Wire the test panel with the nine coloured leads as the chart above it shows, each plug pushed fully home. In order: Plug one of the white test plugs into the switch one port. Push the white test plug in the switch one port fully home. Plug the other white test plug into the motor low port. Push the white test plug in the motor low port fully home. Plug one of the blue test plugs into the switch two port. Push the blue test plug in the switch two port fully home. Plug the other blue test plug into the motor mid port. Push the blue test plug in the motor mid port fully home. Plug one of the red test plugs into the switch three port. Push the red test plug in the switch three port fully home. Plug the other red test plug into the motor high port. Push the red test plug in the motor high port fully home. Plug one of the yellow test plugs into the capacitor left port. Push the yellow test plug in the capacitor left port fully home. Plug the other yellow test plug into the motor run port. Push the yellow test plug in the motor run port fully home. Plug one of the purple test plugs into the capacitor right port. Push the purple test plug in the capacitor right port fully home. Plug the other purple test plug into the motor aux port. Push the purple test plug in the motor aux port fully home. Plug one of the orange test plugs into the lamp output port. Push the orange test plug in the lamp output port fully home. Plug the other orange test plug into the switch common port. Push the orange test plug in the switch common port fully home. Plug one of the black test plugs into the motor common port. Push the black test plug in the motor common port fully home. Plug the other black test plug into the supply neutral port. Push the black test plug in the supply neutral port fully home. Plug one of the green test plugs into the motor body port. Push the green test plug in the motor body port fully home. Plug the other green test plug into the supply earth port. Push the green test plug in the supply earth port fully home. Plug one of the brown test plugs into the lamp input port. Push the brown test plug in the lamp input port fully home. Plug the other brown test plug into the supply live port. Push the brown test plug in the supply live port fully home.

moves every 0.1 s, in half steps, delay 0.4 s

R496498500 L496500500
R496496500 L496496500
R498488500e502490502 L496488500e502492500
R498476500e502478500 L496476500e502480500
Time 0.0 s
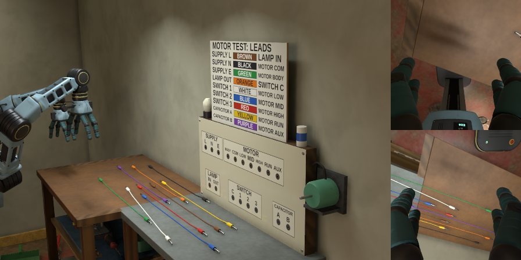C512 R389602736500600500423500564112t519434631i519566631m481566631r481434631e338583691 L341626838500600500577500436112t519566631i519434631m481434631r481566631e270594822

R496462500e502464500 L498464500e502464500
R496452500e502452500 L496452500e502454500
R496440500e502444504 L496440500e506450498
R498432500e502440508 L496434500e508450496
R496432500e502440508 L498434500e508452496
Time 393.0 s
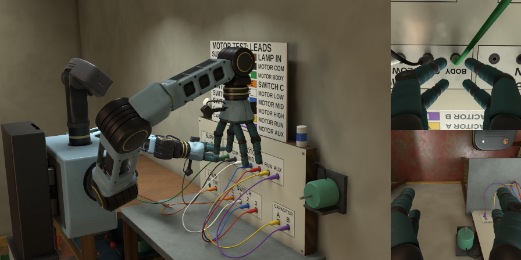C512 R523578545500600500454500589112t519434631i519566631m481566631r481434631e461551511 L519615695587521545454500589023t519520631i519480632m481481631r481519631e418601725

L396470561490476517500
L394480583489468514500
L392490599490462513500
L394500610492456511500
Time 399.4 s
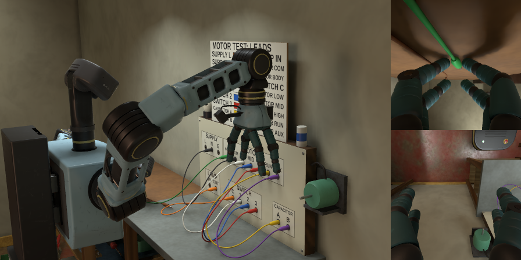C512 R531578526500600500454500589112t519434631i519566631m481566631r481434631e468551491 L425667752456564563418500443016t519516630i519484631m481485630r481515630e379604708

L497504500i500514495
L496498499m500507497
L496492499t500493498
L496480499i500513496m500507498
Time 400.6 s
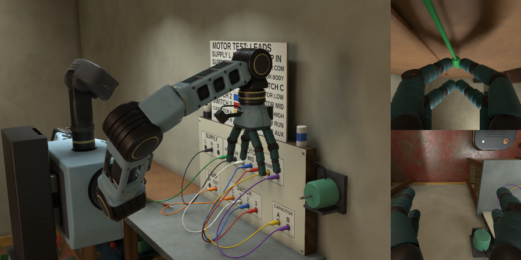C512 R531578526500600500454500589112t519434631i519566631m481566631r481434631e468551491 L425660752457564563418500443008t518512630i519488631m481493629r481507629e377603707

hold
L503486500500502500500
L506472499500506500500
L513448500500514500500
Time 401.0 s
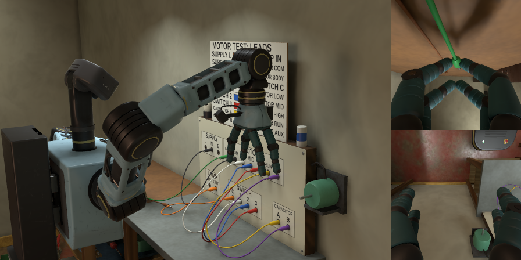C512 R531578526500600500454500589112t519434631i519566631m481566631r481434631e468551491 L425658752456564563418500443008t518512630i519488631m481493629r481507629e376602707

L521430498500522500500
L535414494500534500500
L545408487500548500500i500506498m500502500r500498500
L558408479500560500500t500495498i500508497m500503499r500497499
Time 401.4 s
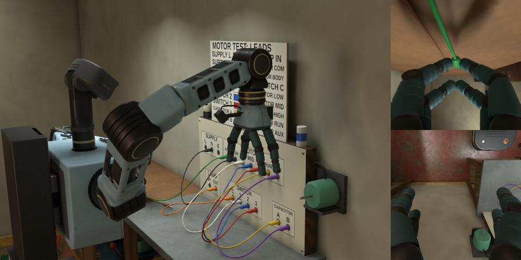C512 R531578526500600500454500589112t519434631i519566631m481566631r481434631e468551491 L426655752458564564417500445008t518512630i519488631m481493629r481507629e376602707

L566410472500568500500t500494497i500509496m500505498r500495498
L574414466500574500500t500493498i500511496m500506498r500494498
L577418458501576498500t500492497i500512495m500507497r500493497
L581426446501576498500i500514494m500508496r500492496
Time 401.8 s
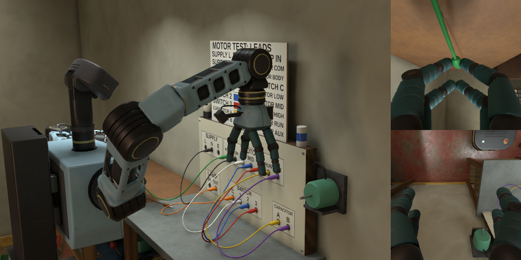C512 R531578526500600500454500589112t519434631i519566631m481566631r481434631e468551491 L432641751472565571407500463008t518512630i519488631m481493629r481507629e372600705

L582434434501576498500i500513494
L585442421501576498500t500491496i500514494m500508496r500492496
L586448412501576498500
L588452406500574500500
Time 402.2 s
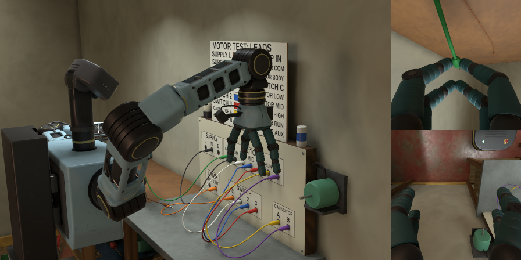C512 R531578526500600500454500589112t519434631i519566631m481566631r481434631e468551491 L445627746503565576400500504007t518511630i519489631m481494629r481506629e368598703

L590456405500574500500
L589460409498570499500
L587468415498564499500
L584480426498554499500
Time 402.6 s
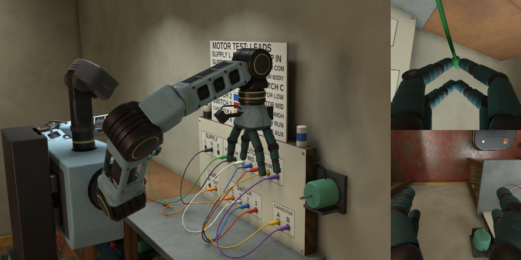C512 R531578526500600500454500589112t519434631i519566631m481566631r481434631e469551492 L460618733534565568411500545006t518511630i519489631m481494628r481506628e367597703

L581492436500546497500
L578500444500540497500
L577506448498536499500e554500515
L575508454498534499500e555500514
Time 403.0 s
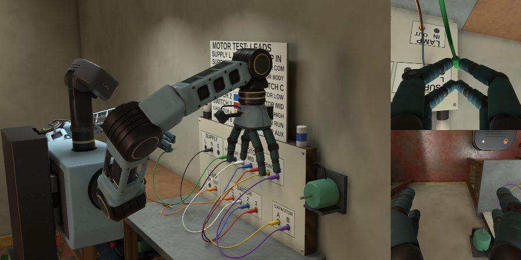C512 R531578526500600500454500589112t519434631i519566631m481566631r481434631e469551492 L476612718557565550434499575006t518511630i519489631m481494628r481506628e371597705

L572508461498530499500e557500511
L565510477500522500500e553502510
L560510493500514500500
L552510507
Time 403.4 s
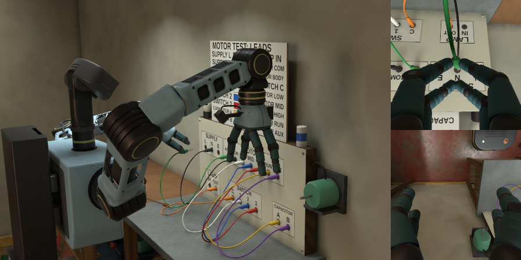C512 R531578526500600500454500589112t519434631i519566631m481566631r481434631e468551491 L489612709567565536453500588006t518511630i519489631m481494628r481506628e381598708

L545508514
L535508514
L523504510
L512502507t500493497i499512495m500506497r500494497
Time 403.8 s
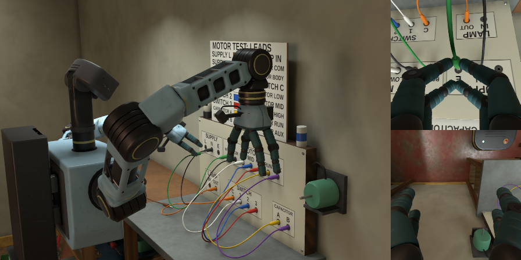C512 R531578526500600500454500589112t519434631i519566631m481566631r481434631e468551491 L501613705571565527464499593006t518511630i519489631m481494628r481506628e390598710

Lt500496499i499507498m500502500r500498500
Lt500497499i499506498m500501500r500499500
Li499506498m500501500r500499500
Li499506498
